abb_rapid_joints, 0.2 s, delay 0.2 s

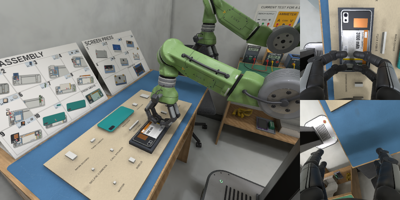R joints 1 -37 87 69 108 163 128, 418 -200 982, 0 2 -100, 93 -37 0, 126, tips 18 -74 147, 18 74 147, -18 74 147, -18 -74 147. L joints -8 -21 56 69 119 132 -45, 452 201 857, 1 21 -98, 100 -2 0, 11, tips 18 14 131, 18 -13 130, -18 -14 131, -18 14 131. Torso joints 753. Base. Camera 264 616 1239, 42 -74 -53, -87 -49 0
T_ROB_R: MoveAbsJ [1.1,-37.3,86.5,68.8,108.0,162.8,127.8], vmax, fine, tool0;
T_ROB_R: g_MoveTo 126.1;
T_ROB_R: Set_thumb [18.4,-73.8,146.7];
T_ROB_R: Set_index [18.4,73.7,146.7];
T_ROB_R: Set_middle [-18.4,73.7,146.7];
T_ROB_R: Set_ring [-18.4,-73.6,146.7];
T_ROB_L: MoveAbsJ [-7.5,-20.7,55.8,68.9,119.0,132.3,-45.3], vmax, fine, tool0;
T_ROB_L: g_MoveTo 11.4;
T_ROB_L: Set_thumb [18.4,14.0,130.9];
T_ROB_L: Set_index [18.4,-13.4,130.4];
T_ROB_L: Set_middle [-18.4,-13.9,131.0];
T_ROB_L: Set_ring [-18.4,14.3,130.9];
Set_torso [752.9];
Set_base [0.0,0.0,0.0];

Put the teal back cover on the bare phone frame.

T_ROB_R: MoveAbsJ [1.1,-37.2,86.4,68.7,108.0,162.7,127.8], vmax, fine, tool0;
T_ROB_L: MoveAbsJ [-6.1,-18.1,56.9,66.3,118.8,134.1,-47.9], vmax, fine, tool0;
T_ROB_L: g_MoveTo 19.4;
T_ROB_L: Set_thumb [18.4,19.5,130.9];
T_ROB_L: Set_index [18.4,-19.4,131.4];
T_ROB_L: Set_middle [-18.4,-19.4,131.0];
T_ROB_L: Set_ring [-18.4,19.2,130.9];
